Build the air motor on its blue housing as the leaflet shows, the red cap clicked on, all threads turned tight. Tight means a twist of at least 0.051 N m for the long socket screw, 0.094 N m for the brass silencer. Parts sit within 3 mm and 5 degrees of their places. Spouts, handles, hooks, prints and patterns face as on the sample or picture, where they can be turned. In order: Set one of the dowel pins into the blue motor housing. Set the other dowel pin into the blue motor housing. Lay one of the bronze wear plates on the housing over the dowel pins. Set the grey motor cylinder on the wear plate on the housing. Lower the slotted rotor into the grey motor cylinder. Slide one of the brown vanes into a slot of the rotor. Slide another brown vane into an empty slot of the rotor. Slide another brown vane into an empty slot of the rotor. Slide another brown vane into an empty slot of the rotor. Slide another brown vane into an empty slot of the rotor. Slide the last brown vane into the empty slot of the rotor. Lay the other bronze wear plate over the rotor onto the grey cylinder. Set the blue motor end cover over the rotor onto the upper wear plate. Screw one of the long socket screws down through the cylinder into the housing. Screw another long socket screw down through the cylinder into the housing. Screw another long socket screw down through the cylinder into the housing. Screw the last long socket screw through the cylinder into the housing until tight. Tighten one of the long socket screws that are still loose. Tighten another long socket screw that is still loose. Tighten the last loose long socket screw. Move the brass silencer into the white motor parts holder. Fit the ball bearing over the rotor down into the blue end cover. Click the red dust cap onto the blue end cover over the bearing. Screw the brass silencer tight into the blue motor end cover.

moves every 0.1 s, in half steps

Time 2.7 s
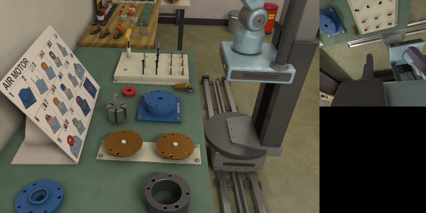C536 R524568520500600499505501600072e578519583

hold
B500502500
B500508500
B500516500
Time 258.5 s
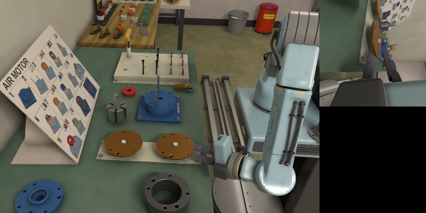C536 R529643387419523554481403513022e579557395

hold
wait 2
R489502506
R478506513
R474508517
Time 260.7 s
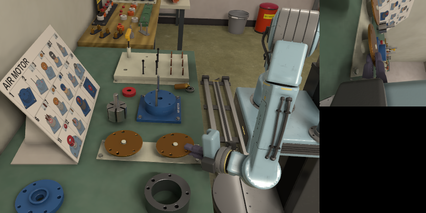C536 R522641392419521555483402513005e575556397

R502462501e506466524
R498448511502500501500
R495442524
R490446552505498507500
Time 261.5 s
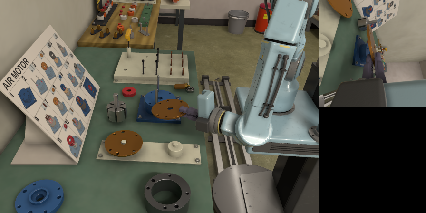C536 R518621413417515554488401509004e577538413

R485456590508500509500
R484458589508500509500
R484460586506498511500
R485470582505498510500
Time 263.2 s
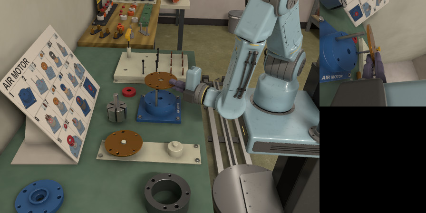C536 R511620446416501554500400501004e567539419

R499512502503502505500
R497514500
R500510500
hold
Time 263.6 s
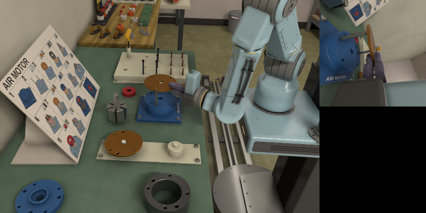C536 R511623446416499555502400500004e565543416

R500502500
hold
hold
hold
R502510501
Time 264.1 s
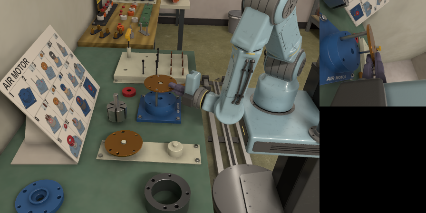C536 R511623446416499555502400500004e565543415

R500522500
R500528500
R500530500
R500528500
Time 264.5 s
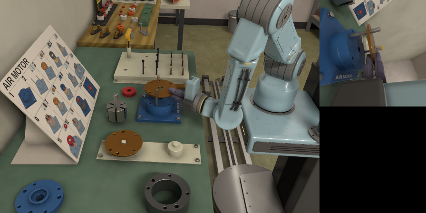C536 R511629447416499555502400500004e561549412

R500526500
R500522500498500499500
R500514500498500496500
R500506500495500493500
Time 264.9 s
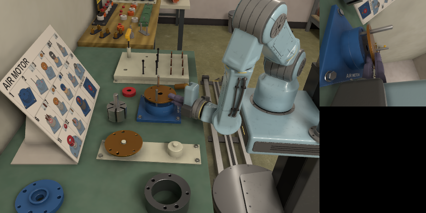C536 R511634447416501554500400501004e559553410

R500502500494500492500
R500500500495500490500
R501500498495500490500
hold
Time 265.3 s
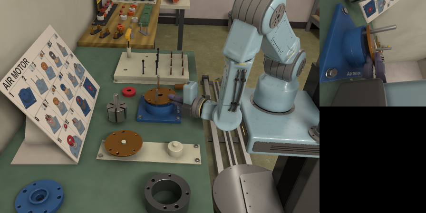C536 R511635447417510554492400506004e559548415

hold
hold
R500500500500500500512
hold
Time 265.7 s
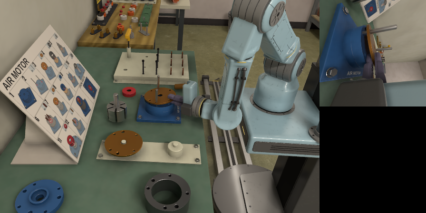C536 R511635447417511554491401506006e559548415

hold
hold
R501498498495500493500
R503500497489500482500
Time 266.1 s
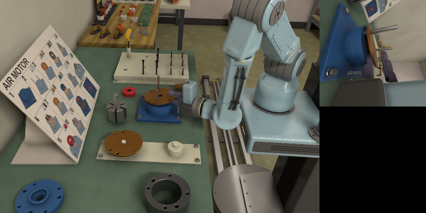C536 R511635446417513554489401507018e559547417

R504500498484500476500
R505500497482500472500
R508500497481500470500
R508500497481500470500
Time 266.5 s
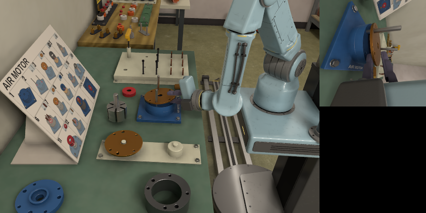C536 R512635446422537551469407520018e561536429

R507500495481500473500
R505498494483500474500
R507500495487500481500
R507506495
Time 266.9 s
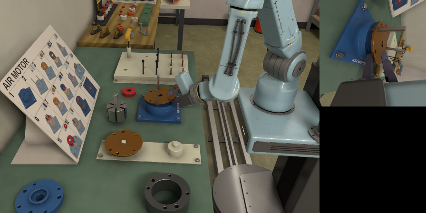C536 R514635445431556545453417531018e564528440

R507510495
R507510495498500499500
R510504495
R515496492500500500500
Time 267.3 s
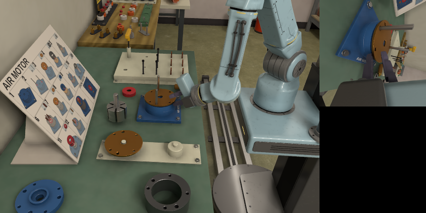C536 R515637443431558544452418532018e564529439

R518488489
R518482489
R513486491
R507494495
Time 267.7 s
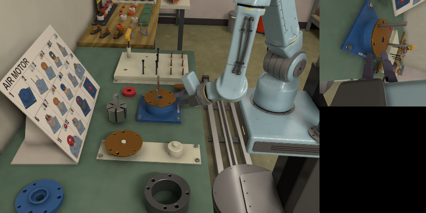C536 R519634441431557544452418532018e568527439

hold
hold
hold
hold
R497500479494506495518
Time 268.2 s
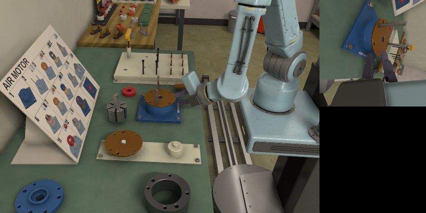C536 R519634441432558545452419533018e568527439

R494500455487512491500
R489502433479520487500
R487504414473526482500
R483504403470528479500
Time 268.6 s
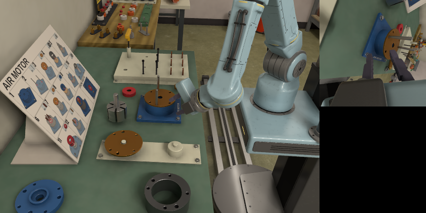C536 R517634424447573543451432554036e567527439

R483502401469530481500e467520498
R484502399469530481500e460526497
R485502398469530481500
R485502398467530480500
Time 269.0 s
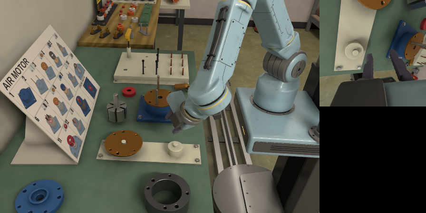C536 R513635401468588534457454578036e559533438

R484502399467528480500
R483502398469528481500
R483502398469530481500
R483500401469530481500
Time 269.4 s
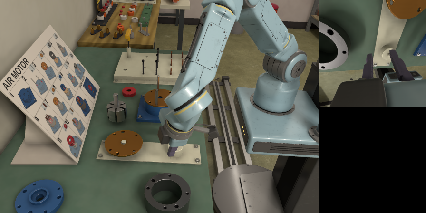C536 R510635378488598516472481594036e550542434

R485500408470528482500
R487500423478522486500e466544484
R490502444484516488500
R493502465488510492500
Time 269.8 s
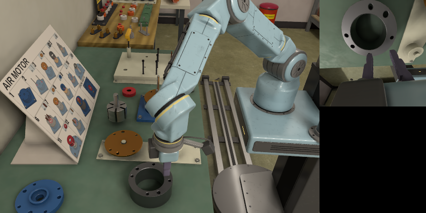C536 R507634363500600501486499599036e543552430

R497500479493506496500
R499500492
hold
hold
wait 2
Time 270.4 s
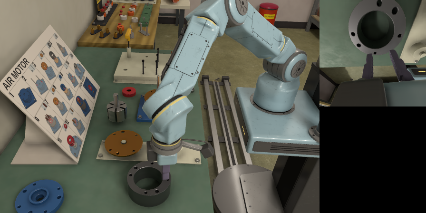C536 R507634361501600499488501599036e542553429

R489500509
R477500520
R465500531500498500500
R460500534502496501500
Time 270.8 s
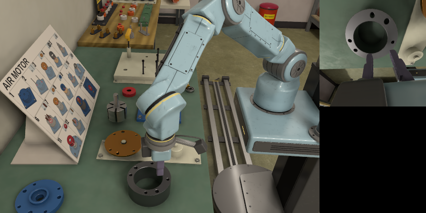C536 R503634365501600499487501599036e540553432

R463500531
R473502522
R484502515500498500500
R491500508
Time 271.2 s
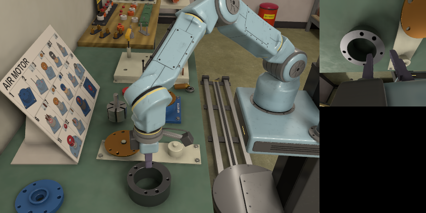C536 R496634371500600500485500599036e538554434

R495500503
hold
hold
hold
hold
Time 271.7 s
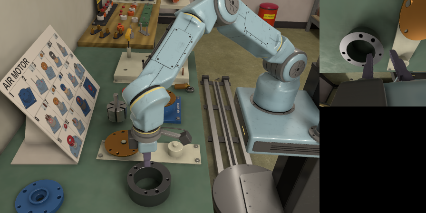C536 R496635371500600500485500599036e538554435

R502514501500502500500
R502530501
R500542500500502500500
R500544500500502500500
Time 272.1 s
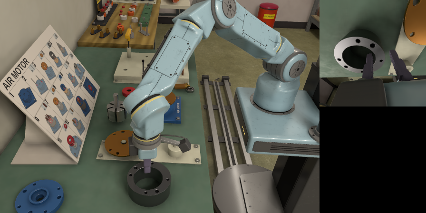C536 R496641371500600500486500599036e537556434

R502540501
R500532503500502500500
R499522504
R499514507
